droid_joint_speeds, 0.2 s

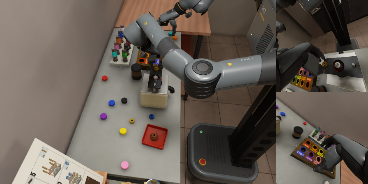R joints 41 99 -64 140 38 -51 78, 490 -261 996, 1 0 -100, 100 -1 1, 73, tips 17 2 123, 28 91 125, 6 91 125, -13 40 67. L joints 76 35 -69 82 119 -89 -88, 508 1 986, 0 1 -100, 85 52 1, 26, tips 18 -25 123, 25 -68 125, 6 -67 124, -13 -42 57. Torso joints 702. Base. Camera 472 717 1642, 12 -64 -76, -99 -16 -2

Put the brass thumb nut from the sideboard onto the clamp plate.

[-0.01, -0.02, -0.01, -0.01, -0.02, -0.01, 0.01, 0.24, 0.000, 0.000, 0.000, 0.000, 0.000, 0.000, 0.000, 0.000, 0.000, 0.000, 0.000, 0.000, 0.00, 0.17, 0.03, 0.19, 0.04, 0.20, 0.32, 0.68, -0.005, 0.012, 0.000, 0.001, -0.017, 0.000, 0.000, -0.016, 0.000, 0.000, 0.003, 0.013, 0.005, 0.000, 0.000, 0.00]
